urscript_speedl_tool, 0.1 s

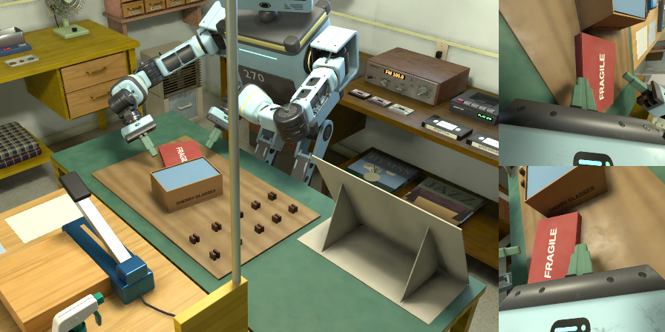R -328 904 1525, 53 69 -50, -82 25 -52, 0. L -142 903 1583, -50 71 -50, -82 -58 -1, 0. Base. Camera 966, 0 53 85, 100 0 0

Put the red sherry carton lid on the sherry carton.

speedl(in_tool([-0.058, 0.000, 0.061, 0.00, 0.00, 0.00]), a=5) # right
rq_move(254) # right
speedl(in_tool([-0.032, -0.036, 0.067, 0.00, 0.00, 0.00]), a=5) # left
rq_move(255) # left
set_base([0.000, 0.000, 0.00])
